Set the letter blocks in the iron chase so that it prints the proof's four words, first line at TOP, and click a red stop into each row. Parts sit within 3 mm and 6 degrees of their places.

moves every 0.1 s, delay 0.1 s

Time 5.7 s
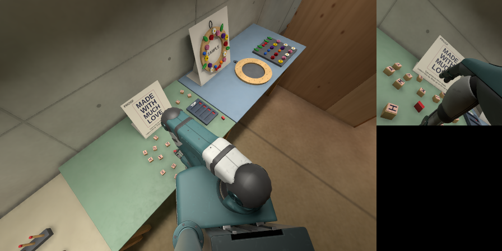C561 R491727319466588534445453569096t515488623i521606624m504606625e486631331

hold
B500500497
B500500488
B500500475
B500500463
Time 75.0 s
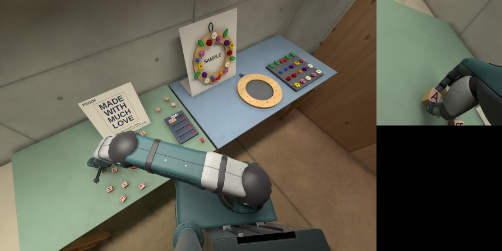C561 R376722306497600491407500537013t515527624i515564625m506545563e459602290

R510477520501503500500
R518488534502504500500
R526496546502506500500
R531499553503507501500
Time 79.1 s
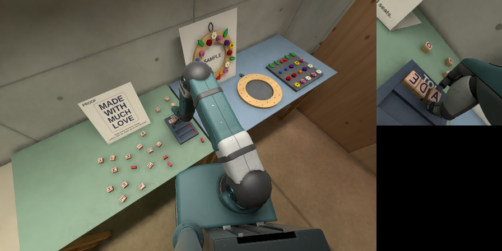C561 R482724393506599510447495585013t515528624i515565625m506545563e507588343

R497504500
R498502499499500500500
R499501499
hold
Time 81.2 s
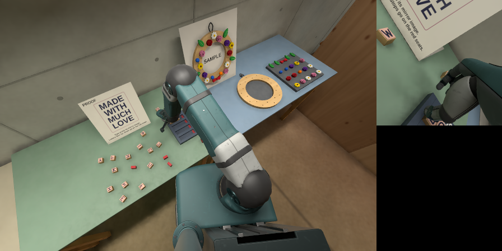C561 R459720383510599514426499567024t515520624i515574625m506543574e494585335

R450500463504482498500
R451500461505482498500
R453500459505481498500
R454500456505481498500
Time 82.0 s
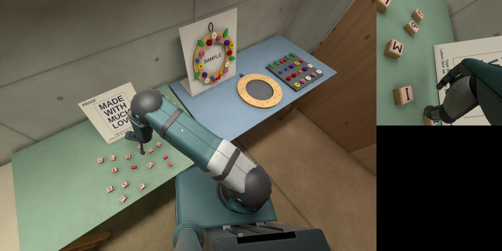C561 R419720349503594533401497517024t515520624i515574625m506543574e472588313

R465500446505482500500
R467500444506482500500
R470500443506482500500
R475501445505483500500
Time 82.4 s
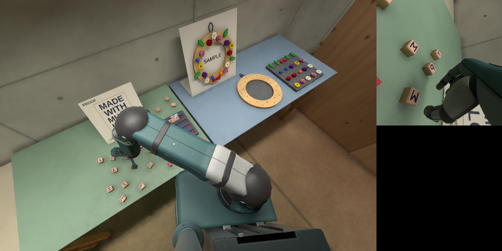C561 R403720327494591541401499489024t515520624i515574625m506543574e465589300

R479503450504485501500
R486507465503490501500
R493510479501494500500
R497507490
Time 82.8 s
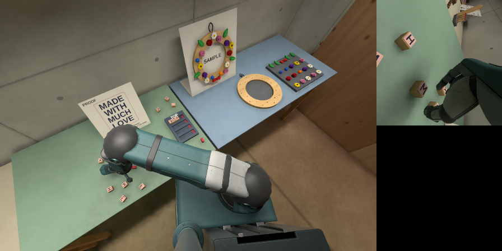C561 R394722308485588545405500468024t515520624i515574625m506543574e460592289

R499502496500499501500
hold
R500500499500500500500
R500500500
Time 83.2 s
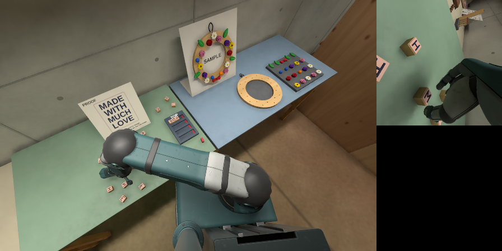C561 R393723305483588545406500466024t515520624i515574625m506543574e460594287

hold
hold
R500505500
R500510500t500504500i500496500
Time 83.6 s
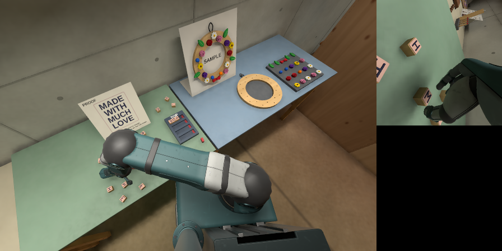C561 R393724305484588545406500466024t515520624i515574625m506543574e460594287

R500511501
R501508500t500504500i500496500
R500504500t500503500i500496500
R500502500t500503500i500496500
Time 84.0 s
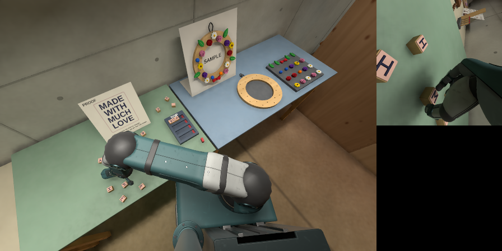C561 R393728305484588545406500466019t515523624i515571625m506543574e459597287

Rt500503500i500496500
Rt500503500i500496500
Rt500503500i500496500
Rt500501500i500498500
R500500500498502500500t500506499i501494498m500500499
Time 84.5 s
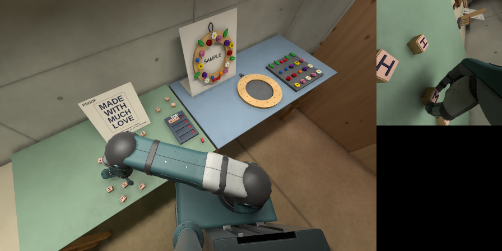C561 R393728305484588545406500466014t516526624i515567626m506543574e459598287

R499500501491509498500t501511498i502489497m500500497
R498500502484517496500t501512497i502488497
R498500503480522497500t501513497i501488497m500500497
R499500504480524499500t502513497m500500497
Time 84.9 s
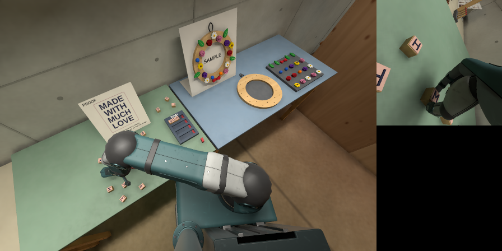C561 R393728305492593535402499479012t515527624i516565625m506543572e459597288

R499500504480525500500m500500497
R500500504481526500500m500500497
R501501503483524502500
R501500503486520503500m500500497
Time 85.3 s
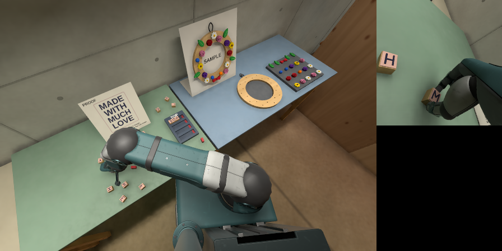C561 R393728306501600507401499517012t515528624i515565625m506544568e460597291

R501497502492512502500
R500492501m500500497
R500487500
R501483500500500500500
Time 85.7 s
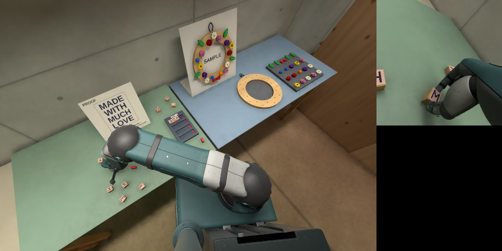C561 R393727306498600494407500536012t515528624i515565625m507544565e460596291

R501475502m500501499
R502470506500501500500
R507477517501502500500
R513488530502504500500
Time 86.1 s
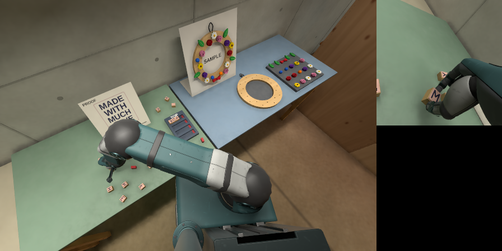C561 R393717307497600494407500537012t515528624i515565625m507544563e463587292

R519495543502506501500
R524498551503508501500
R530500553503508500500
R532500553503508500500
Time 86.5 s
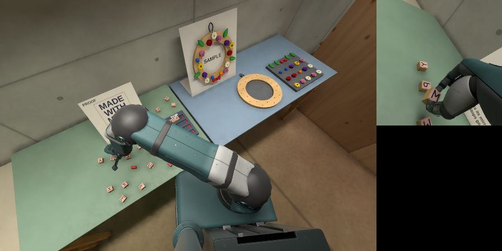C561 R401713324496600497410498544011t515528624i515565625m507545563e467583300

R534501552503508500500
R536500550504508500500
R539500548504508500500
R540500546504508499500
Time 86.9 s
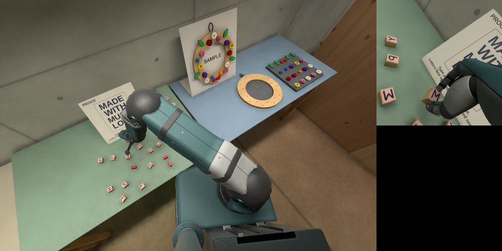C561 R415714346496600502417495555011t516528624i515565625m507545563e474582312

R542500544503508499500
R544500542503508499500
R545500540504508499500
R547500538504508499500
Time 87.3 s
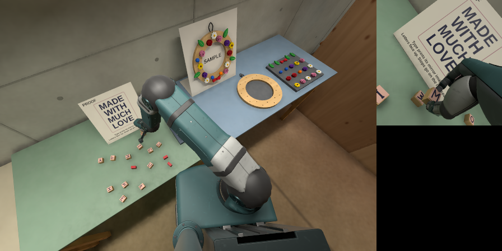C561 R433714365497600508424493564011t516529624i515565625m507545563e483581323

R548500536503508499500
R549500533503508498500
R551500531503508498500
R552500529503508498500
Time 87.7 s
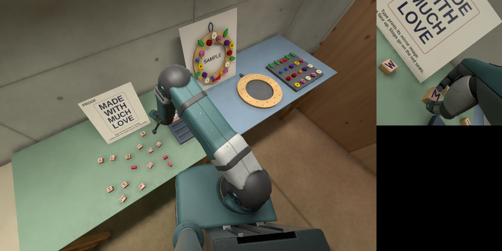C561 R453714380500599513432491573010t516529624i515565625m507545563e493581332

R553500526503508498500
R552501523503508498500
R548502519503507498500
R541505514503506498500
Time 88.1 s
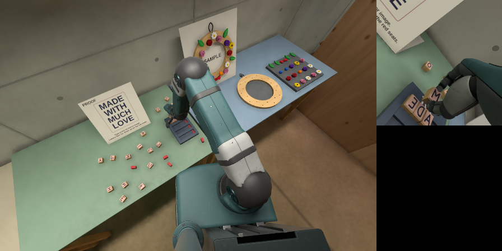C561 R475714392504598517441489580010t516529624i515564625m507545563e504580339

R528508509502504499500
R515511505
R506507503500501500500
hold
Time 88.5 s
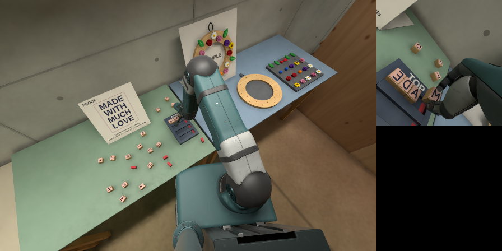C561 R487717396507598519446488583010t516529624i515564625m507545563e510583343

hold
hold
hold
R501506500500499499500
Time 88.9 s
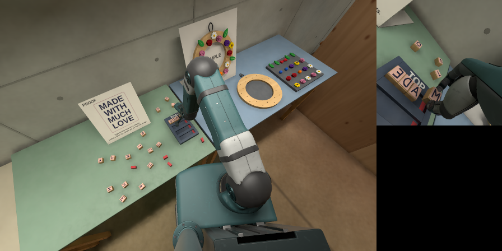C561 R487718396507598519446488584010t516530624i515564625m507545563e510584343

R502511500
R502511501
R501508500
R500506499
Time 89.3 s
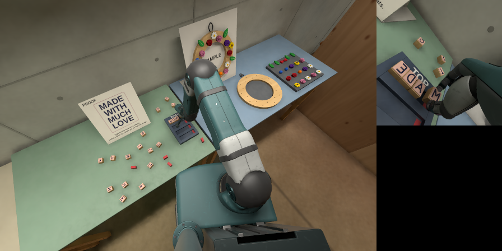C561 R488722396508598519446488583010t516530624i515564625m507545563e510587344

R500505499
R500503499
R501501499499500500500
R500501500496500498500
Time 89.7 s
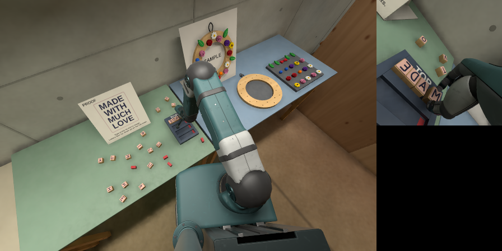C561 R488723396508598519446489583010t516530624i515564625m507545563e510589345

R499502501493500497500
R497504502493500497500
R497505501493500498500t500510497i502488497
R497504500
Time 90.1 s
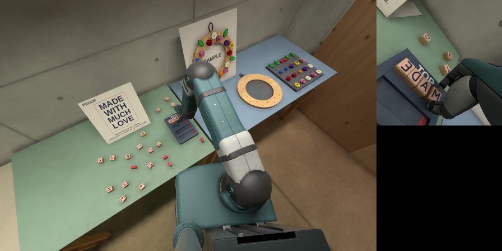C561 R487725396512599510445498584010t516529624i515565625m507545563e510588345

R497502499
hold
hold
hold
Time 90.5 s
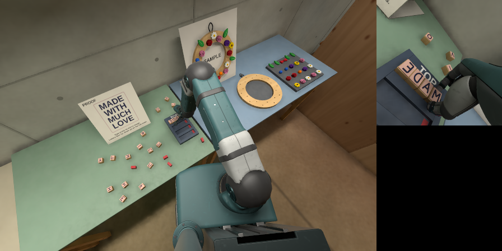C561 R486725396512599507445500584011t514529624i515566625m507545563e509589345

R500501498t501506499i501493499
Rt500501500i500499500
Rt500498500i500501500
Rt500496500i500503500
R500500499t500496500
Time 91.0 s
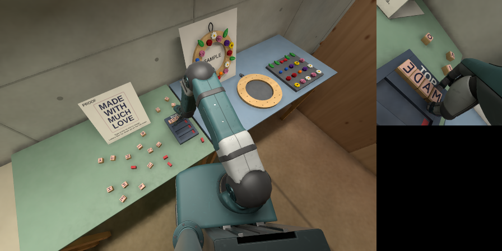C561 R486725396512599507445500584013t514528624i515568626m507545563e509589344

Ri500502500
hold
Ri501501499
Ri501501499
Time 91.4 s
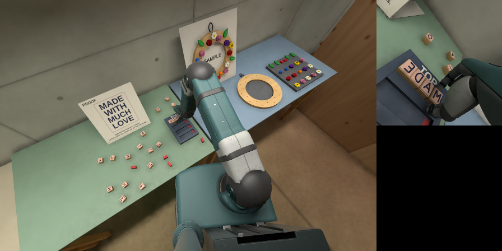C561 R486725395512599507445500584018t514524624i515570626m507545563e509589344

R499496500t501496500i501505499m500499505
R498489499500499500500i500504500m500500506
R489487495500496499500t501496500m500500506
R476489490501492498500m500500506
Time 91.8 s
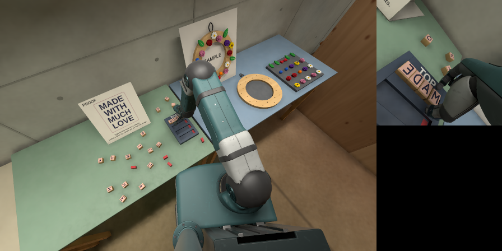C561 R486723395512599508445500583022t515521624i516574625m507544567e509587344

R462493484502488498500m500499505
R452498477503485498500
R447500472504483498500
R447500470504482498500
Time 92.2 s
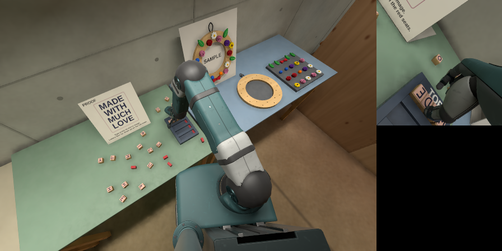C561 R471720389513598512432500573024t515520624i515575625m507543573e501585339

R447500466504482498500
R449500463503483499500
R451500460503483499500
R453500459504483499500
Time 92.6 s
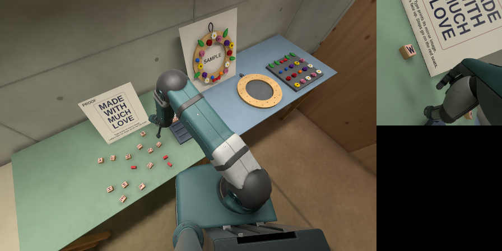C561 R449720375512597522415499552024t515519624i515575625m507543574e488585330

R454500456504482499500
R456500454504483499500
R458500452504483499500
R460500449504483500500
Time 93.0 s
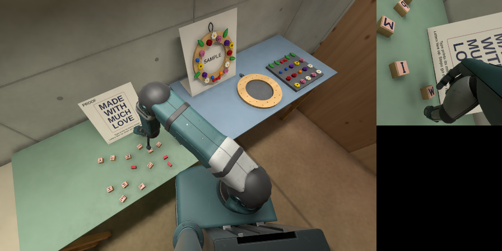C561 R430720357507595530404498528024t515519624i515575625m507543574e477586319

R463500447504483500500
R466500446504483500500
R468500444504483500500
R470500442504483500500
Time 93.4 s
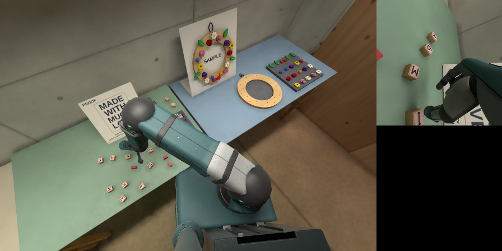C561 R413720336499593537400498503024t515519624i515575625m507543574e468587306

R473500441505483501500
R476501440505483501500
R479501439504483500500
R482500437504483501500
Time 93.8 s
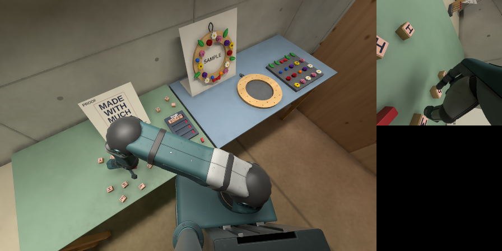C561 R401720312488590542403499476024t515519624i515575625m507543574e462588291

R485501439504484502500
R489502444504485501500
R493505458503489501500
R496509473501493501500
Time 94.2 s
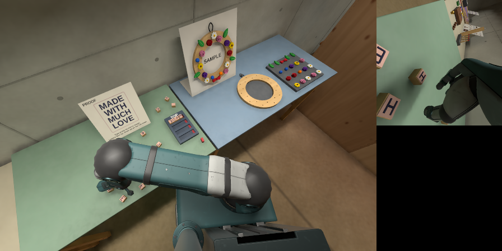C561 R394721287477587544411500454024t515519624i515575625m507543574e459590277

R498509486
hold
hold
hold
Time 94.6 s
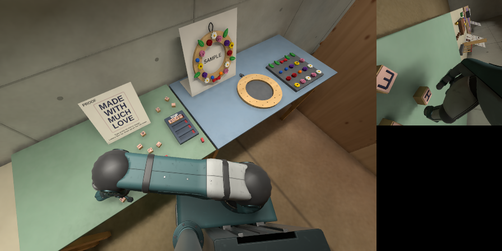C561 R393724279474586544414500448024t515519624i515575625m507543574e458593273

hold
R500506500
R500511500t500505500i500496500
R501510500
R501507500i500496500
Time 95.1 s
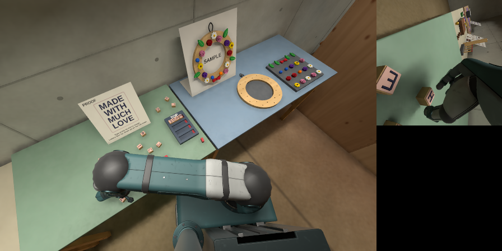C561 R393726279474586543414500448023t515520624i515574625m507543574e457595273

R500505500t500504500i500496500
Ri500496500
R500501500t500503500i500496500
Rt500503500i500496500
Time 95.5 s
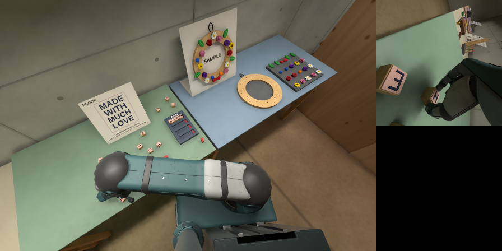C561 R393728279474586543414500448015t515526624i516569625m507543574e457597273

Rt500504500i500501500
Rt500502499i500498499
R500500500499501499500t501506498i501492498m500500498
R499500501494506497500t501510497i501487497m500500497
R498499502487513494500t501511497i501487497m500500497
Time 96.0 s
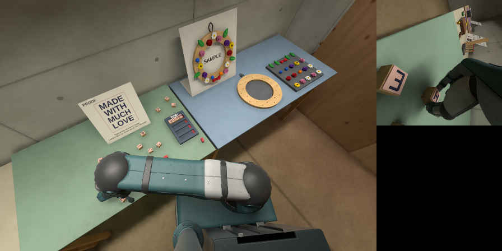C561 R393728279474586543414500449013t515528624i515567625m507543573e457597273

R497499503478525492500m500500497
R497499505471536492500t501512497i502489497m500500497
R499500505469541495500m500500497
R500500505471540499500m500500497
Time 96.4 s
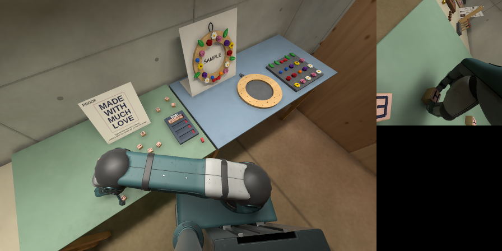C561 R392729280495598520402499483011t515528624i515566625m507543569e457596275

R500501504478530502500
R501500503486519503500m500500497
R501496501493510502500
R501492501
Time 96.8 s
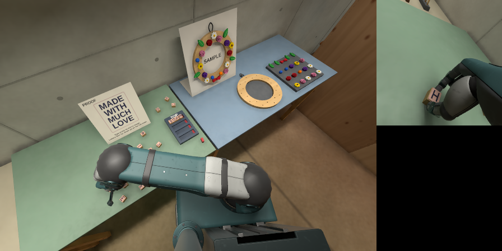C561 R393729280496599487404500528011t515528624i516566625m507543566e458596278

R501487504m500501498
R502483509501501500500
R507480523501503500500
R512479539502505500500
